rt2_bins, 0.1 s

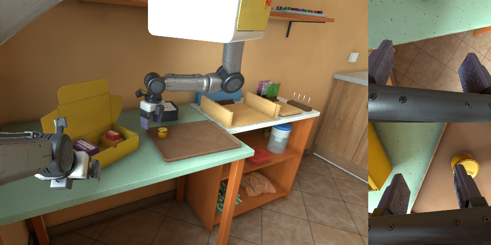R 305 -154 88, 10 -1 -99, -9 -100 0, 64. L 227 257 122, 38 -52 -76, -80 -59 0, 94. Base. Camera -209 522 485, 42 -80 -42, -87 -49 6

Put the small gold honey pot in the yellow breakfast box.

0 124 118 127 128 128 128 80 128 128 128 128 128 128 0 128 128 128
